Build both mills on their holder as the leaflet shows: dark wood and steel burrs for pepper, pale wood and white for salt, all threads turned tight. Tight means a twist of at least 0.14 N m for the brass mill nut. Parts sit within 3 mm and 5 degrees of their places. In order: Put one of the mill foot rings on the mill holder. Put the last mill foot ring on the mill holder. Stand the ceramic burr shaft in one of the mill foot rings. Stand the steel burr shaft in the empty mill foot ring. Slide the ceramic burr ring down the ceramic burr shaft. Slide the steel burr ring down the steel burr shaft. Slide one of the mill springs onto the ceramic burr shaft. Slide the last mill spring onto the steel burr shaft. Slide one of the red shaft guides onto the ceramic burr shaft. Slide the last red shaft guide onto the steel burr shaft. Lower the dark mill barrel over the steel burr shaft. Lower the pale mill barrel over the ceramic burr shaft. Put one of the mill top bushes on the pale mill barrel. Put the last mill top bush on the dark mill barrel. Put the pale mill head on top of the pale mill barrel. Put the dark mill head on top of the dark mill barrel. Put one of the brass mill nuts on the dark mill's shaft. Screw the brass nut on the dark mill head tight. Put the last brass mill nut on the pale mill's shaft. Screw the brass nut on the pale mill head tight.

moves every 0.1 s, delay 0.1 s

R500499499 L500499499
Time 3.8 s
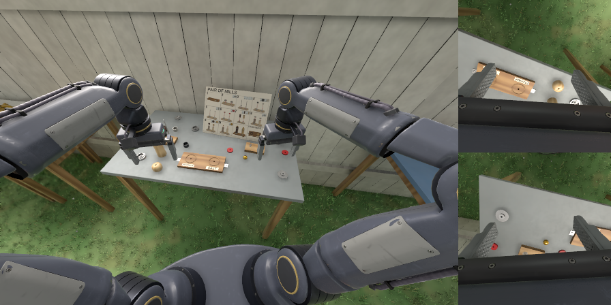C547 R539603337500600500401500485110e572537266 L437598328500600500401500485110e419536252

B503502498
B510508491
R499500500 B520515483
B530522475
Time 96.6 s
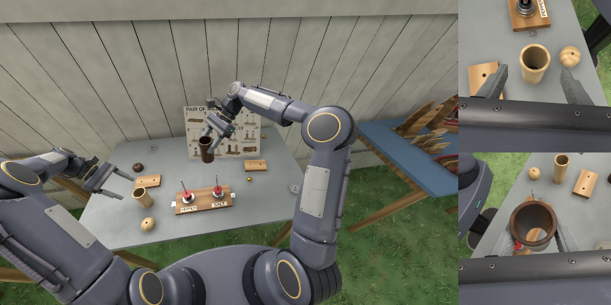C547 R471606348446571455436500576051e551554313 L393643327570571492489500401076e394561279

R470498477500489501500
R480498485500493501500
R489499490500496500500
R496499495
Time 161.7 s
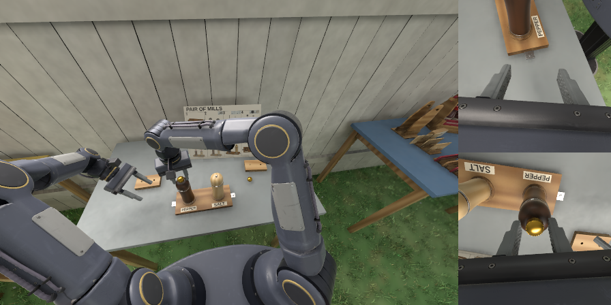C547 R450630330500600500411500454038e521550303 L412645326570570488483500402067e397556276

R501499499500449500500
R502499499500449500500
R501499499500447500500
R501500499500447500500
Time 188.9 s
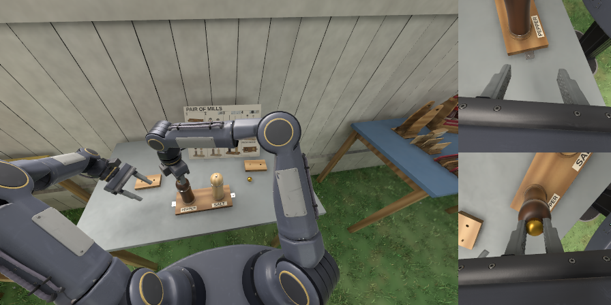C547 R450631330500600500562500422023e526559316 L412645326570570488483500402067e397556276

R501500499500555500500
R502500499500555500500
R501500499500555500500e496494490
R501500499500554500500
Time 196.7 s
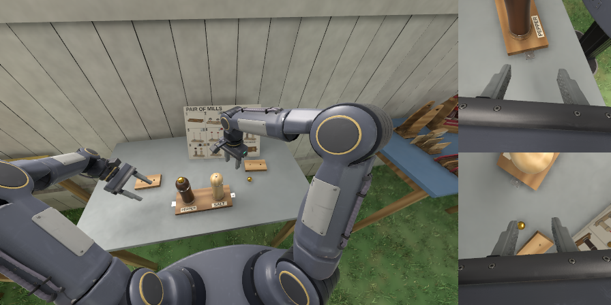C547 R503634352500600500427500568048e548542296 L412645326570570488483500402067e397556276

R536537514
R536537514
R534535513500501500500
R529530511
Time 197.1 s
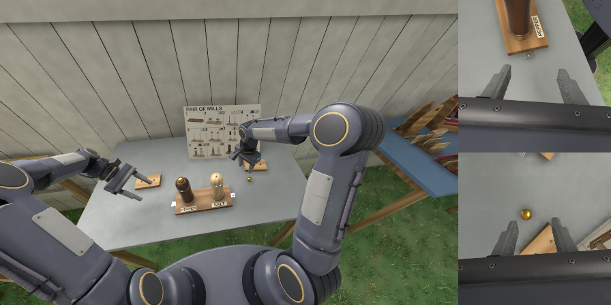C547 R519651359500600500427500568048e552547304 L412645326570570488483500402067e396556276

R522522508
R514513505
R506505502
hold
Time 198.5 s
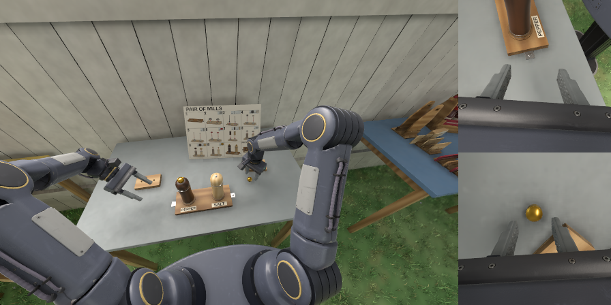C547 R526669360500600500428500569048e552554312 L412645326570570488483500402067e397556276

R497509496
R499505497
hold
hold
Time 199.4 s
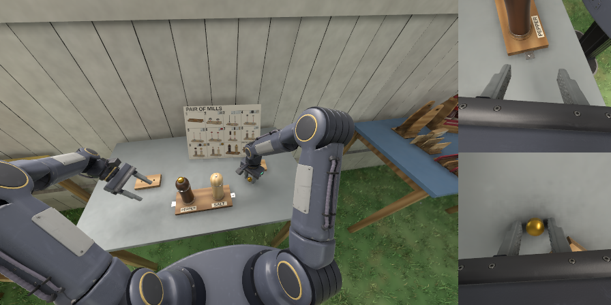C547 R525674358500600500428500569029e550555314 L412645326570570488483500402067e396556276

R501500500
hold
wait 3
R501496499
R500491499
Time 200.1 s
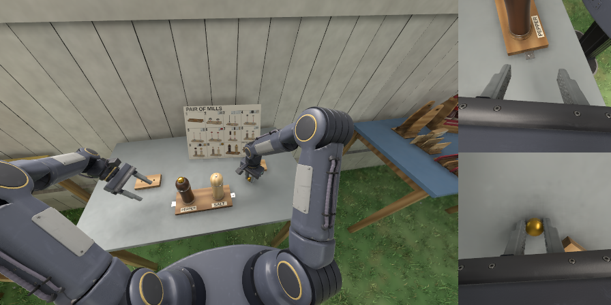C547 R525674358500600500428500569024e550555314 L412645326570570488483500402067e397556276

R498483498500499500500
R495475496500497500500
R490467492500493500500
R484461488500490500500
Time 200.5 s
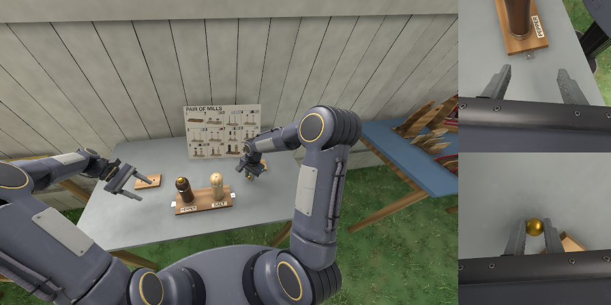C547 R524667357500600500426500568024e551552310 L412645325570570488483500402067e397556276

R479458485500487500500
R475456484500485500500
R474454483500484500500
R474453482500484501500
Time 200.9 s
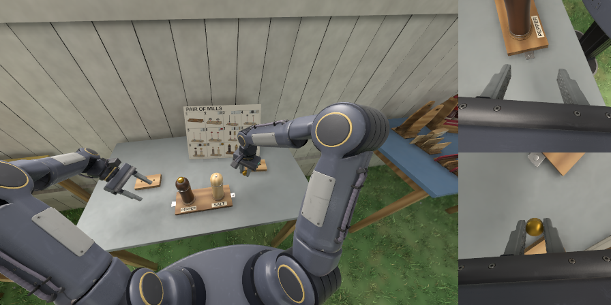C547 R515649352500600500415500552024e552545300 L412645326570570488483500402067e397556276

R474454482500484501500
R474455482499484500500
R473462482499484499500
R471471481500484500500
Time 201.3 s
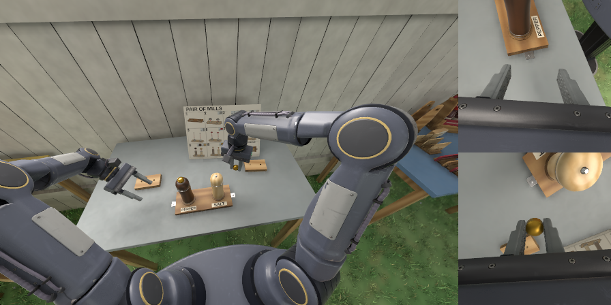C547 R503629344500600500405500530024e553540292 L412645326570570488483500402067e396556276

R471487480500485500500
R473500481500487500500
R480507486500491500500
R487508490500491501500
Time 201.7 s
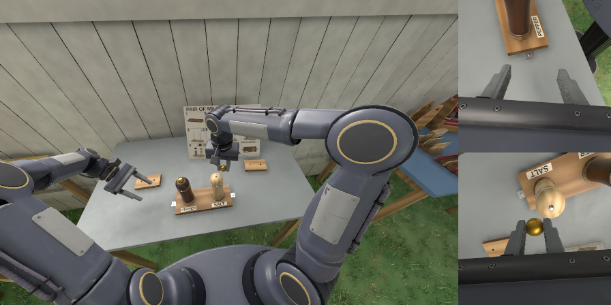C547 R491623336500600500400500508024e549539291 L412645326570570488483500402067e397556276

R494505495500476501500e502504509
R499501498500458500500
R502499500500451500500
R501499500500450500500
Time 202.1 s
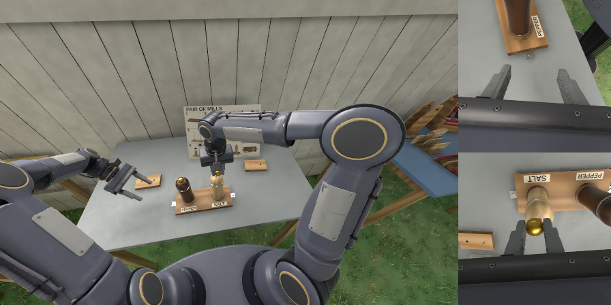C547 R487625334500600500404500471024e549541294 L412645326570570488483500402067e397556276

R501499499500449500500
R501499499500448500500
R501499499500449500500
R501500499500449500500
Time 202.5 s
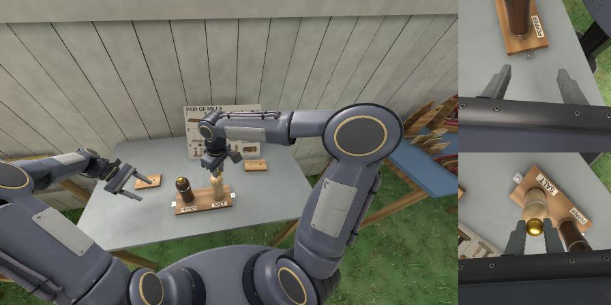C547 R487625334500600500452500412024e552543297 L412645326570570488483500402067e397556276

R501500499500449500500
R501499499500449500500
R501499499500448500500
R501499499500448501500
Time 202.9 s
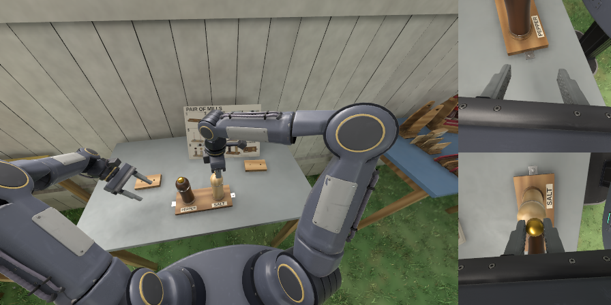C547 R487625334500600500527500404024e554545300 L412645326570570488483500402067e397556276

R501499499500448501500
R501500499500448500500e507510513
R501500499500448500500
R501499499500449500500
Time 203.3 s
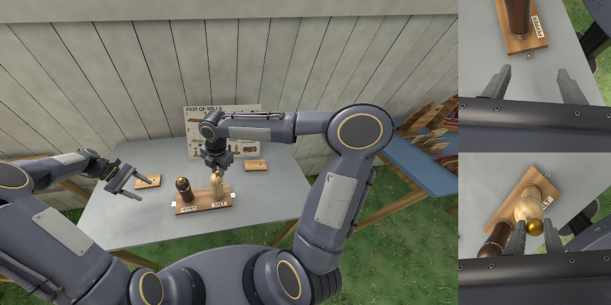C547 R487625334500600500587500452024e557548305 L412645326570570488483500402067e397556276

R501499499501450500500
R501499499501449501500
R501500499500448500500
R501500499500448500500
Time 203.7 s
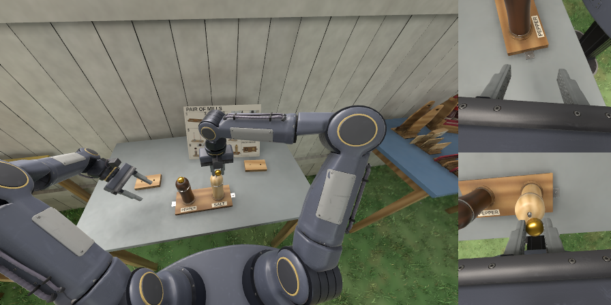C547 R487625334500600501596500526024e560552309 L412645326570570488483500402067e397556276

R501499499500449500500
R501499499500453500500e505515514
R501499499500470500500
R501500500500489500500
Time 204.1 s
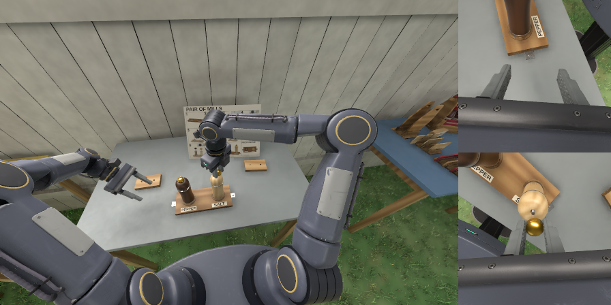C547 R487625334500600500552500585024e562557314 L412645326570570488483500402067e397556276

hold
hold
R499500499
R498502500
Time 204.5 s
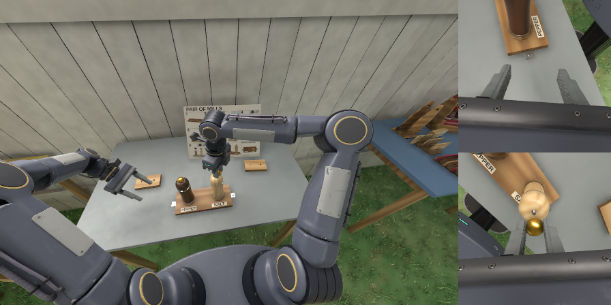C547 R487625334500600500543500590024e563559315 L412645326570570488483500402067e397556276

R496503501
R495504502
R497504501
R500504500
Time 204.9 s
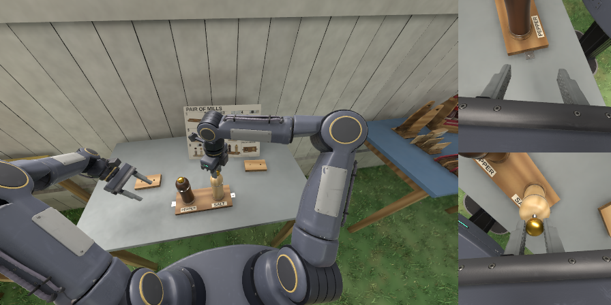C547 R485627335500600500544500590024e561560317 L412645326570570488483500402067e397556276

R501504499
R501504499
R501503499
R501502499
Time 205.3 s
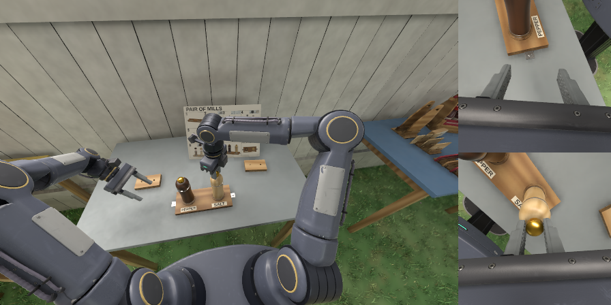C547 R484629335500600500543500590024e560560317 L412645326570570488483500402067e397556276

R501502499
R501502499
R501502499
hold
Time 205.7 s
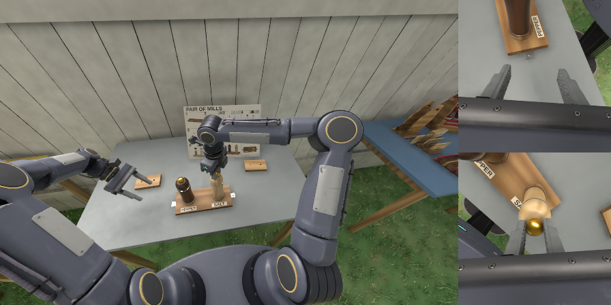C547 R484630335500600500544500590024e560561318 L412645326570570488483500402067e397556276

R501500499
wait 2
R501500499500523500500
R501500499500546500500
R501500499500554500500
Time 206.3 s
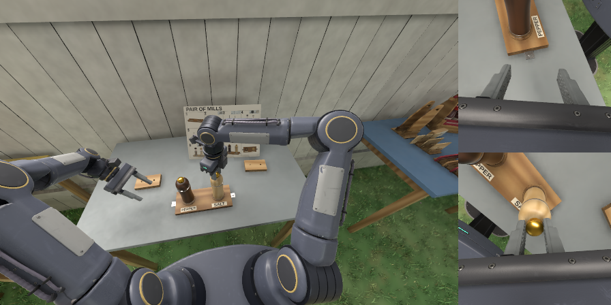C547 R484630335500600500555500583024e560560317 L412645326570570488483500402067e397556276

R501500499500555500500
R501500499500555500500
R500500499500555500500
R500500499500555500500
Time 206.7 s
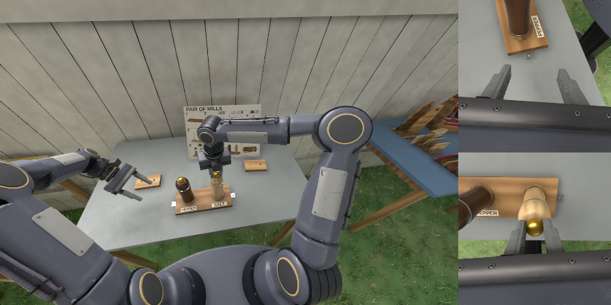C547 R484630335500600500599500515024e557553311 L412645326570570488483500402067e397556276

R501500499500555500500e494493492
R501500499500556500500
R501500499500556500500
R501500499500555500500
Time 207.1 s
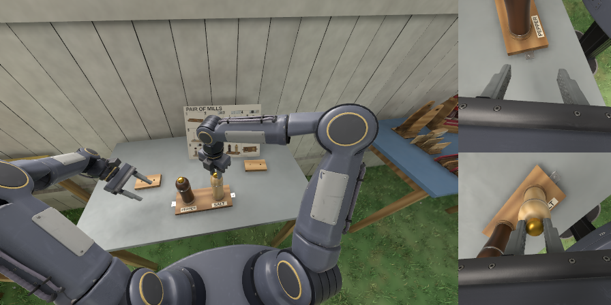C547 R484630335500600500578500437024e554549307 L412645326570570488483500402067e397556276

R501500499500556500500
R501500499500555500500
R501500499500556500500
R501500499500555500500
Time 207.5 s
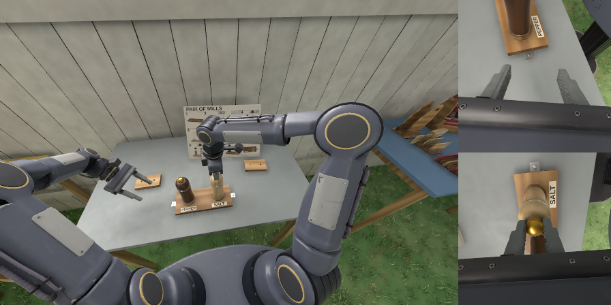C547 R484630335500600500505500400024e551545302 L412645326570570488483500402067e397556276

R501500499500554500500
R501500499500555500500
R501500499500555500500
R501500499500556500500
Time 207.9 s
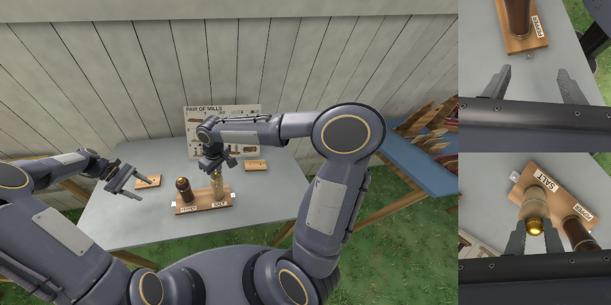C547 R484630335500600500430500429024e547543298 L412645326570570488483500402067e397556276

R501500500500556501500
R501500500500555501500
R501500499500555500500e494497495
R501500499500555500500
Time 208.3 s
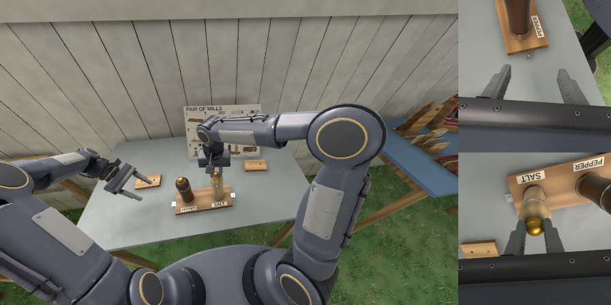C547 R484630335500600500400500506024e544541294 L412645326570570488483500402067e397556276

R501500499500555500500
R501500499500556500500
R501500499500556500500
R502500499500556500500
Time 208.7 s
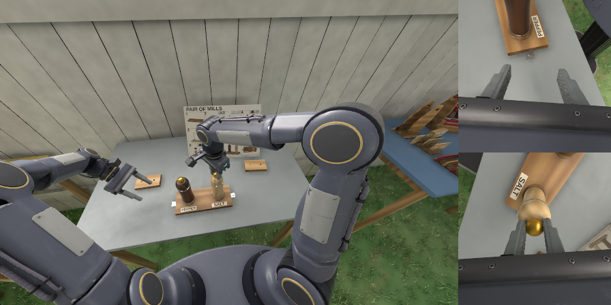C547 R484630335500600500436500577024e540539291 L412645326570570488483500402067e397556276

R502500499500555500500
R501500499500555500500
R501501499500551500510
R501500499500532500500
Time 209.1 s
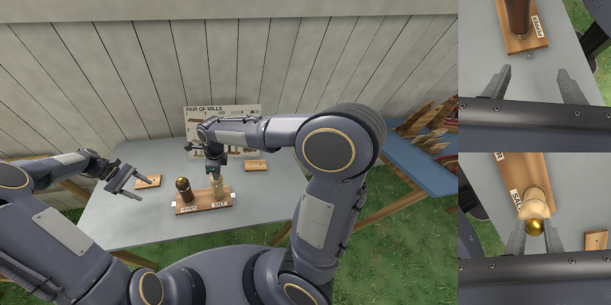C547 R484630335500600500516500599024e536538287 L412645326570570488483500402067e397556276

hold
hold
R501500499
hold
